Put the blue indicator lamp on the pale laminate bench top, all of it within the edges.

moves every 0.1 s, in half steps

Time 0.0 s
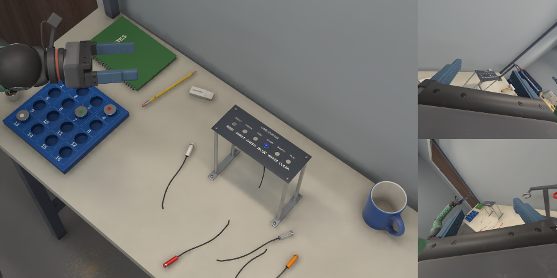C559 R579699275485507599595529512110e536798171 L464732435599507514516457411110e287759422

R497498497 L497496497
L507500496
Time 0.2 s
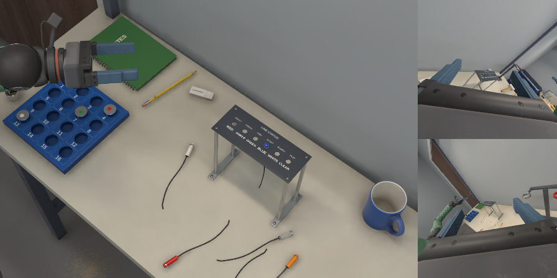C559 R579699275485507599595529512110e535798171 L464732435599507514516457411110e287759422

L525504492501500502500
L548512486503498509500
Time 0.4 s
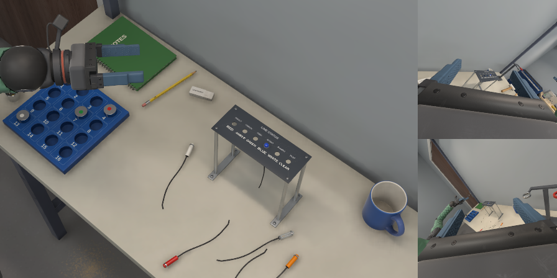C559 R579699275485507599595529512110e535798171 L468733435599508514516457411110e290760425

R499498498 L571518480507494521500e594496591
L586522473508492529500e620478605
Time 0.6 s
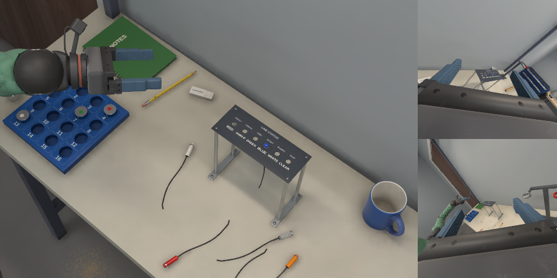C559 R579699275485507599595529512110e535798171 L474735433598514516520460411110e299760433

L592524467509492533483e640468609
L589528464509492533500
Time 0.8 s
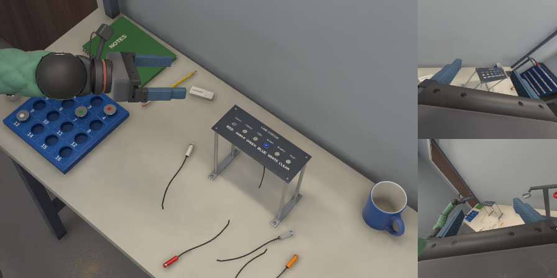C559 R580700275485507599595529512110e535798171 L486738430594528520529467410110e312757444

R496494495 L589528457509492533460
L586528454509492533466
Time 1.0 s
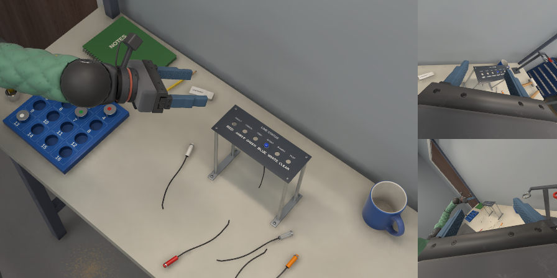C559 R580699275485507599595529512110e536798171 L496742425589538524535474410070e328753454

L581530453511492532500
L579536452511492532477
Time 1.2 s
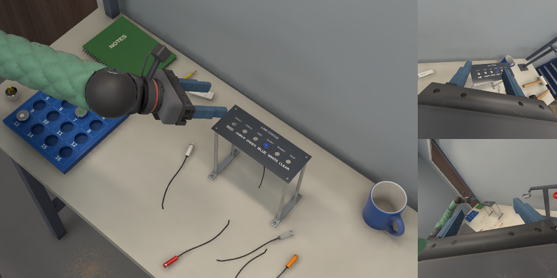C559 R579699275485507599595529512110e535798171 L503745422585546527539480410068e347751461

L576540451509492533500
L573544452508492531489
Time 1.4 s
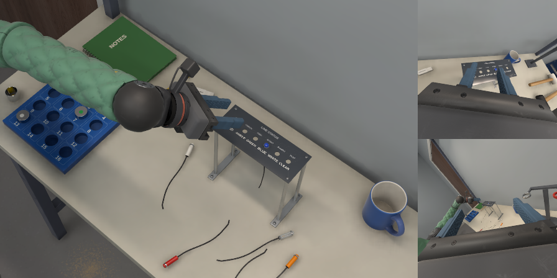C559 R580699275485507599595529512110e535798171 L513751416576557531544490411036e366752466

L567546454510492528500
L556540460508494523500e643510504
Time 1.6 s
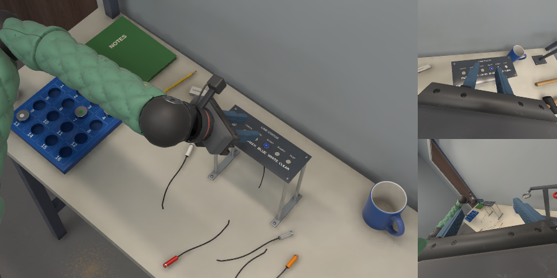C559 R580699275485507599595529512110e535798171 L521756411569563535547497412036e384753468

L539530472504496513500e592506498
L520518485
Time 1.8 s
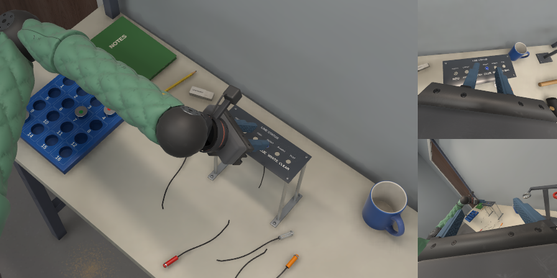C559 R580699275485507599595529512110e535797171 L524759409566565537548500413036e394754468

L506506494
hold
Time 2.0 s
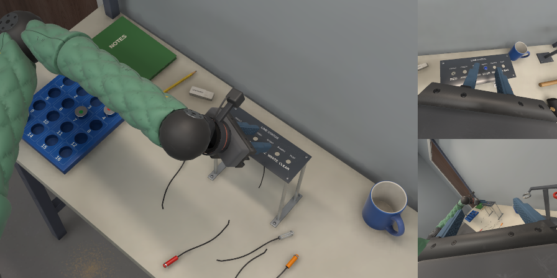C559 R579699275485507599595529512110e535797170 L525760409566565537549500413036e395754468

hold
L499498496
